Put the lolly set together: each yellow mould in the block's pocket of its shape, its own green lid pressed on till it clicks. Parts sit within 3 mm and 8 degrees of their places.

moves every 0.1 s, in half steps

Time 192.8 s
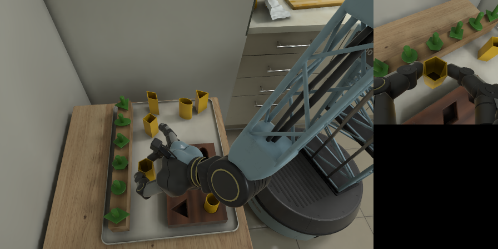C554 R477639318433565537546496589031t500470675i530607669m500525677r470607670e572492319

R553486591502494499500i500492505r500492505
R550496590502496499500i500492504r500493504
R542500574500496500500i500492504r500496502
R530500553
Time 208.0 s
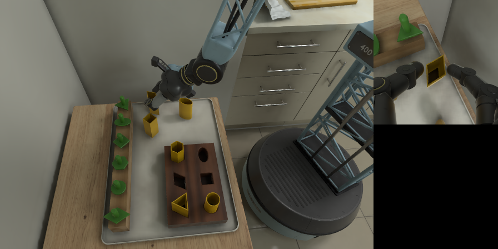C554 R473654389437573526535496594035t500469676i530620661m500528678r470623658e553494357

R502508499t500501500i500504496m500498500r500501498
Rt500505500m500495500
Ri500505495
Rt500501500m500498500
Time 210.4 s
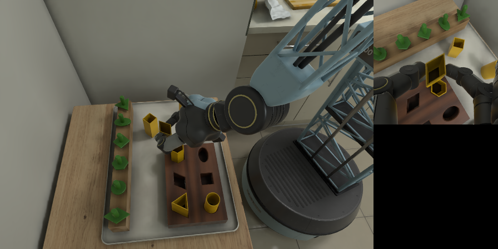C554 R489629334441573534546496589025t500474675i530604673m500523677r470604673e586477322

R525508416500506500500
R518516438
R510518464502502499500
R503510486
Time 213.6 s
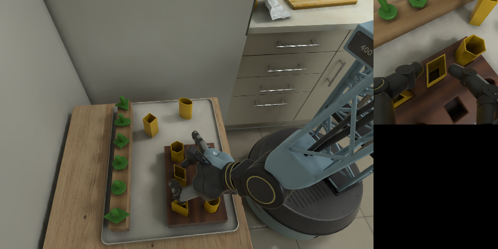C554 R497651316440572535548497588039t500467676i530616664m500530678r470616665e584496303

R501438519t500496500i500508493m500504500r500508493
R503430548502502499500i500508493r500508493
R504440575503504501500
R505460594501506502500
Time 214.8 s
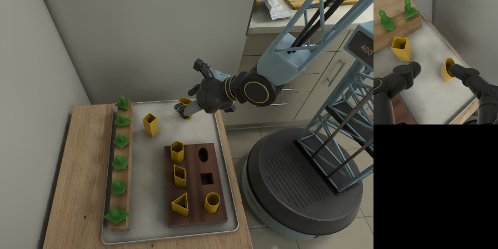C554 R501639374441569543556496583046t500464676i530624657m500533678r470624657e577481328

R504546573501504502500
R503548544
R502536518
R500516506
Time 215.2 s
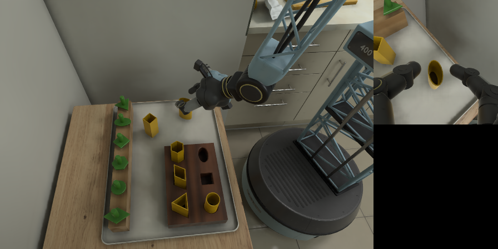C554 R502648382442569543557496582046t500464676i530624657m500534678r470624657e566488334

hold
hold
R500502500
R500518500502498499500t500503500m500497500
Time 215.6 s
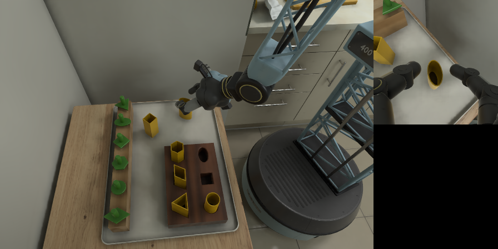C554 R502649382442569543557496582046t500464676i530624657m500533678r470624657e566488334

R500534500502496499500t500507500m500493500
R500536500t500510500m500490500
R500528500t500505500m500497500
R500514500t500504499i500498501m500494499r500498501
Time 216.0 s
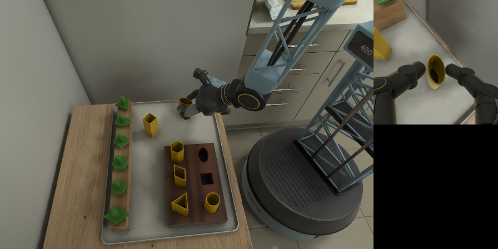C554 R502655382441568543555495583031t500471676i530624657m500526678r470624657e561494334

R500504500t500501500i500501500m500499500r500501500
Rt500504500m500496500
Rm500497501
Rt500504500
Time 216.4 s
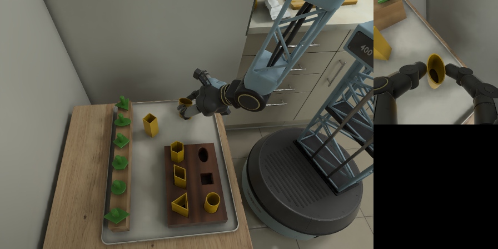C554 R501655382441568543555495583026t500474676i530625656m500523678r470625656e561495334

Rt500503499i500499501m500495498r500499501
Rt500507498i500494505m500487495r500494505
Rt500510496i500493506m500482493r500493506
R500496500t500511496i500492506r500492506
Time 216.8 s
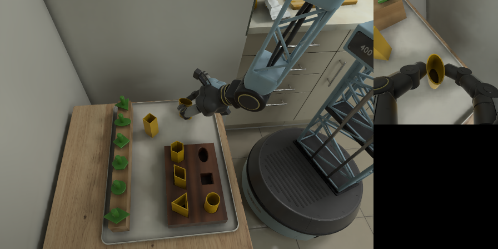C554 R501655382441568543555495583022t500475675i530620661m500521677r470620661e561495334

R500474500t500512496i500492506m500483494r500492506
R501450497500496500500t500513496i500492506m500482493r500492506
R506436487500484500500i500492505r500492505e540438522
R509436479500472500500i500492505r500492505e540434534
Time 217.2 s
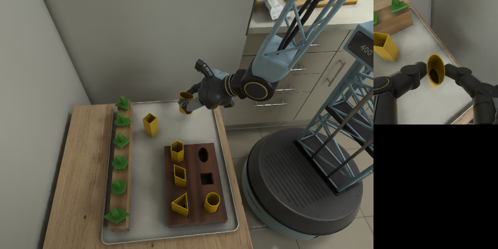C554 R502645380438568538548495587022t500476675i530610668m500521677r470610668e566486336

R510450475500466500500i500492505m500481493r500492505e527446545
R509468473498464501500i500492505r500492505e514462548
R507482472498462501500i500492505r500492505
R509490471498460501500i500491504r500491504
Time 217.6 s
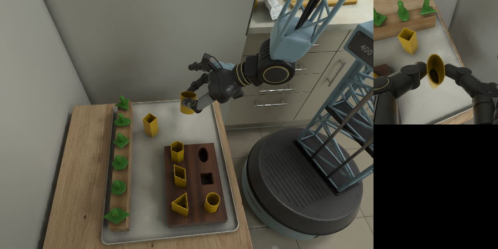C554 R504638374430568520523495597022t500476675i530601673m500521677r470601673e570477345

R509494473500462500500
R507498474498462501500i500495502r500495502
R509500471498460501500
R509500473498460501500
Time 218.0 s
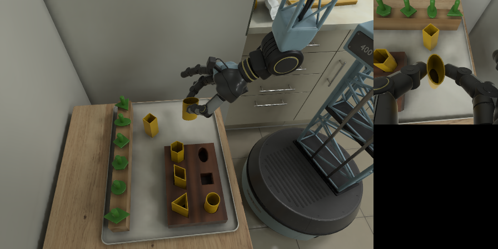C554 R506637367427568500495495600022t500476675i530595676m500521677r470595676e569476355

R509500473497462499500
R507502472497462499500
R505502473500460500500
R507502472500460500500e490502538
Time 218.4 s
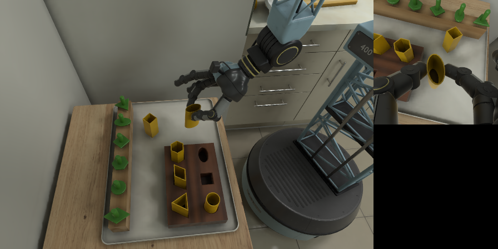C554 R507638361430568480467494594022t500476675i530595676m500521677r470595676e567475363

R507500472497462499500e492502537
R507500472497462499500
R506502475497460499500
R505502473498460501500
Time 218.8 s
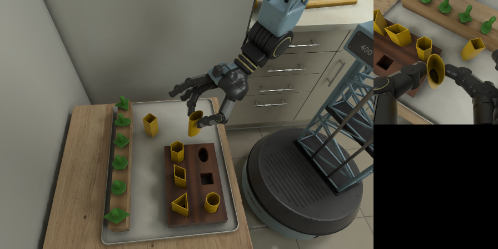C554 R509638354439568461442495581022t500476675i530595676m500521677r470595676e566475371

R505500473500462500500
R507500472499462498500
R505500473497462499500e492506524
R505502473497460499500
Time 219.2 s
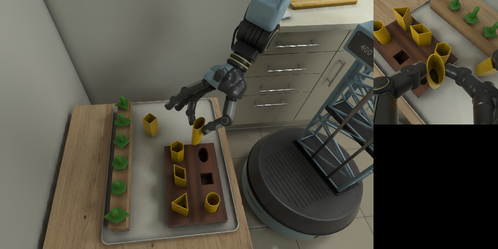C554 R511637348452568445422495562022t500476675i530595676m500521677r470595676e564476376

R504502471500460500500
R504500471500462500500
R504500471499462498500
R504500471499462498500
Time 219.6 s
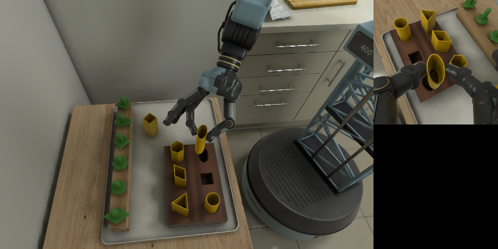C554 R512638341470569434407495538022t500476675i530595676m500521677r470595676e563478379

R504500471500462500500
R504500471500464500500
R502502476499470498500
R502500482499478498500
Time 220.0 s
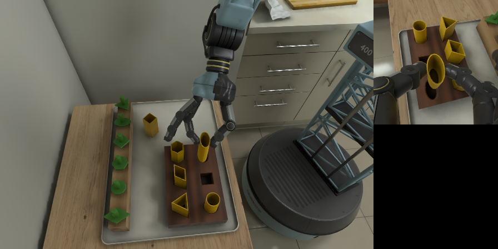C554 R513638335487569429401496514022t500476675i530595676m500521677r470595676e560480378

R501500491500488500500
hold
hold
hold
R505506519497498499500
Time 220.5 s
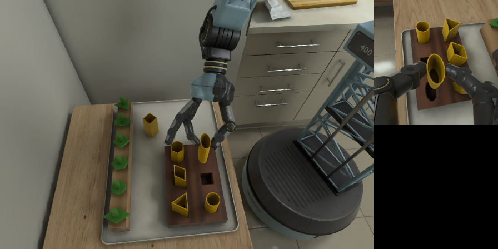C554 R513638335489569428401496511022t500476675i530595676m500521677r470595676e560481377

R507514538499496498500
R505534537
R503550520499498498500
R502552506
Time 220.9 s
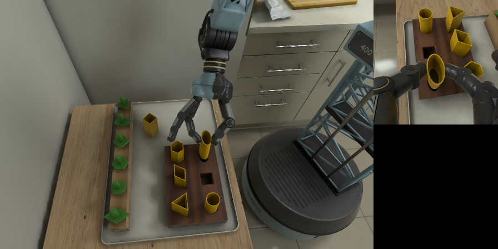C554 R515645341492568428400497509022t500476675i530595676m500521677r470595676e555487380

R499544503500500500500
R500538500
R500534500
R500522500
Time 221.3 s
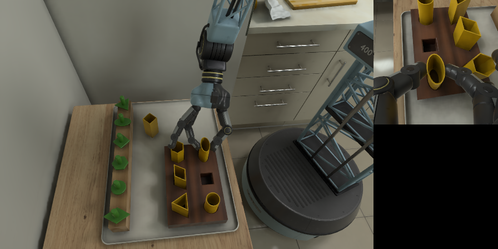C554 R515653341492568427400497508022t500476675i530595676m500521677r470595676e550494381

hold
hold
hold
Rt500510497m500486496
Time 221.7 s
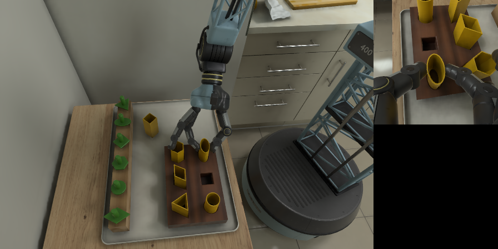C554 R515654341492568427400497509022t500476675i530595676m500521677r470595676e549495381

R500500500t500503499m500495499
Rt500499500m500501500
R500500500
Rt500499500
Rt500499500m500500499
Rt500497500m500502500
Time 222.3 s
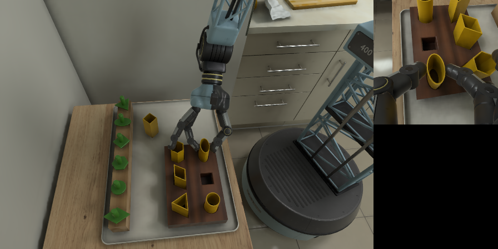C554 R515654341492568428400497509026t500474675i530595676m500523677r470595676e549495381

Rt500493500i500510495m500506500r500510495
Rt500493500i500517491m500507500r500517491
R500484500t500497500i500517491m500504500r500517491
R501458502500502500500t500496500i500516490m500505500r500516490
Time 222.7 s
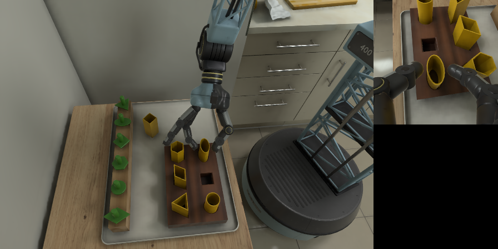C554 R515652341491568428400497509038t500468676i530611668m500529677r470611668e550494381

R495450504500510500500t500494500i500514490m500507501r500514490
R486464509500524500500i500511491r500511491
R481482511500534500500i500507494r500507494
R480494514500538500500
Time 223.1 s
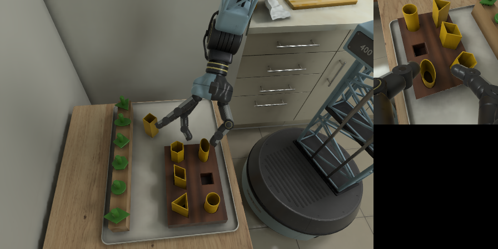C554 R511645343478569431404497528050t500462676i530621660m500536678r470621660e556486382

R480498514501540502500i500505496r500505496
R479500512501540502500
R479500512501540502500i500503497r500503497
R477500513500538500500
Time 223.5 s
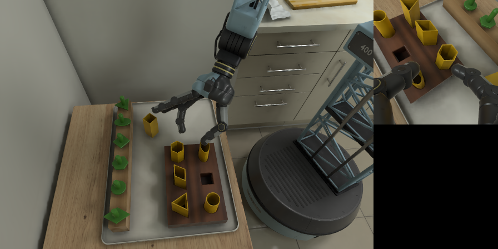C554 R506645346458569440416497554051t500462676i530625657m500536678r470625657e557484381

R477500513500538500500
R477500513501540502500
R478500510501540502500
R478498510501540502500
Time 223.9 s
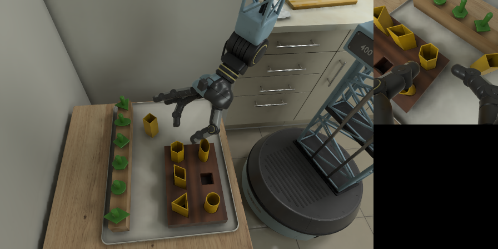C554 R501645349443568454435497576051t500462676i530625657m500536678r470625657e558483376

R478500510501540502500e505498445
R476500511501540502500
R476500509503540501500
R476500511503540501500
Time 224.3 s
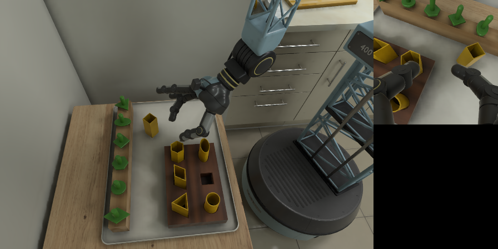C554 R495645352432568473460497592051t500462676i530625657m500536678r470625657e559483366

R476498509503540501500
R476498509503540501500
R474500510501540502500
R475500507501538502500
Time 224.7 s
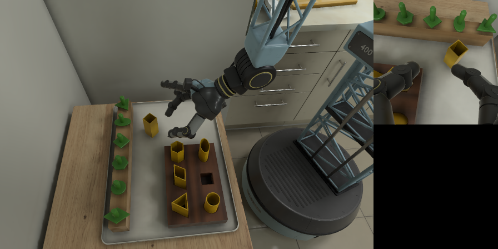C554 R490645355427568493488497599051t500462676i530625657m500536678r470625657e561484355

R475500507503538501500
R473500508503540501500e519512418
R474500510503540501500e520516416
R473500508503540501500e522520420
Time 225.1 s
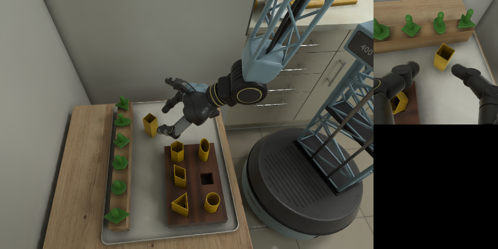C554 R484645358428567514516496599051t500462676i530625657m500536678r470625657e564486342

R473500508503540501500
R473500508503540501500
R475500507502538499500
R477500506502534499500
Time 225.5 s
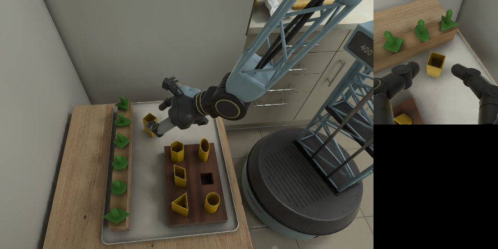C554 R479645361435567534543496590051t500462676i530625657m500536678r470625657e568491326

R479500506503532501500
R479500506503528501500
R480500503503526501500e506532459
R479502506503526501500e488518496
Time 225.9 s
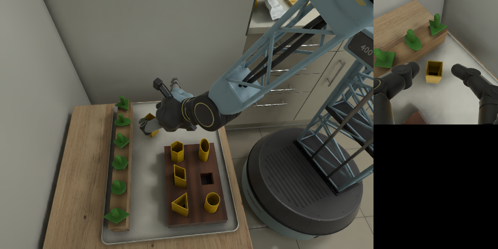C554 R475645362442566548561496579051t500462676i530625657m500536678r470625657e571498314

R481510507500524500500
R486520507500520500500
R492518503500512500500
hold
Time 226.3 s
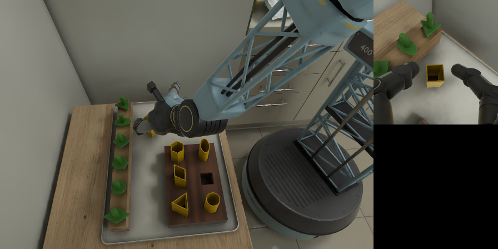C554 R473648363449567554570496571051t500462676i530625657m500536678r470625657e566502317

hold
hold
R500518500t500501500m500499500
R501534502t500504500m500495500
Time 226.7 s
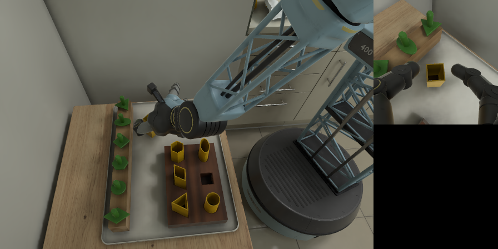C554 R473650364449567554570496571050t500462676i530625657m500536678r470625657e566503316

R501536502t500508500m500492500
R503526501t500510500m500489500
R502514499t500501500m500497499
Rt500506499i500496503m500491498r500496503
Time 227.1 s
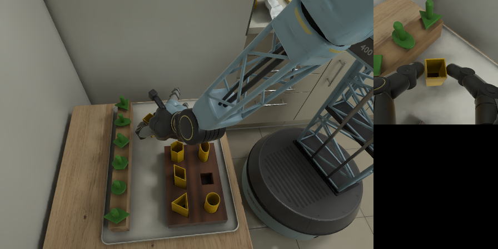C554 R473655364448566554570496571035t500469676i530625657m500527678r470625657e564508314

Rt500501500i500501500m500498500r500500501
Rt500504500i500501499m500497500
Rt500501500
Rt500505499i500497503m500491497r500498502
